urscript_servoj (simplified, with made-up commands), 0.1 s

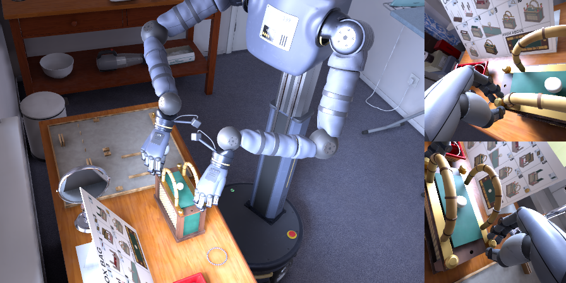R joints 53 32 -85 91 29 -51 53, 553 -76 148, 0 0 -100, 93 37 0, 12, tips 14 33 125, 24 61 126, 6 60 126, -10 40 66, -21 39 59. L joints 21 15 -38 94 -6 -79 55, 549 124 148, 0 0 -100, -96 -27 0, 13, tips 15 -32 124, 24 -60 126, 6 -60 126, -10 -40 66, -21 -39 59. Torso joints 898. Base. Camera 1247 684 1202, -58 -46 -67, -68 73 9
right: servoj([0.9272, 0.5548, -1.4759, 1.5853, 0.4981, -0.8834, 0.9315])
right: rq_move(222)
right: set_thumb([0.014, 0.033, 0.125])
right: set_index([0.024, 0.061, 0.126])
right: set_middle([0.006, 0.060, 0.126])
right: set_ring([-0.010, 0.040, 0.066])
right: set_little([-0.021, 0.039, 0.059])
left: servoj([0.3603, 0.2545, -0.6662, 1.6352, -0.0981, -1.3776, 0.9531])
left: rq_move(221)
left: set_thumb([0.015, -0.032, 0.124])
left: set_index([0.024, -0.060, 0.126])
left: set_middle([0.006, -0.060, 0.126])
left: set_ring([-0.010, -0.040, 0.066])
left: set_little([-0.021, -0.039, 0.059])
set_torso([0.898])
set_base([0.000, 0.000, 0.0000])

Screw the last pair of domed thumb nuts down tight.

right: rq_move(255)
right: set_thumb([0.015, 0.037, 0.123])
right: set_index([0.024, 0.058, 0.125])
right: set_middle([0.006, 0.059, 0.125])
right: set_little([-0.021, 0.039, 0.060])
left: servoj([0.3614, 0.2562, -0.6681, 1.6354, -0.0938, -1.3739, 0.9470])
left: rq_move(226)
left: set_thumb([0.015, -0.033, 0.124])
left: set_index([0.023, -0.059, 0.125])
left: set_middle([0.007, -0.061, 0.126])
set_base([0.000, 0.000, -0.0004])
